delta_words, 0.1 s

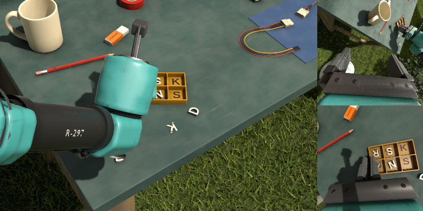R -36 575 520, -1 75 67, 100 0 2, 7. L -450 418 593, 65 75 12, 65 -46 -60, 94. Camera 606, 3 78 63, 100 -3 0

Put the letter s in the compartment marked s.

R right 3 up 9 away 2 tipaway 0 open 4
